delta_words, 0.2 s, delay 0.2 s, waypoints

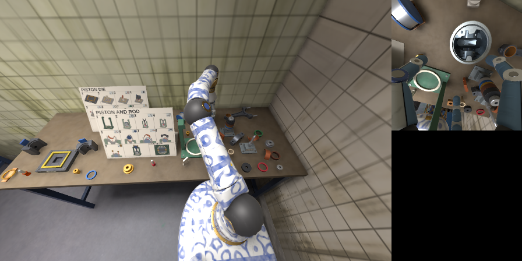R 79 577 646, 0 100 1, 99 0 -11, 122, tips 0 -69 146, 60 34 147, -60 34 147. Base. Camera 751, 0 77 63, 100 0 0

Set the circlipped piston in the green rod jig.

R down 1 away 1 tipaway 0 open 1t500500500i500500500m500500500 B516496500
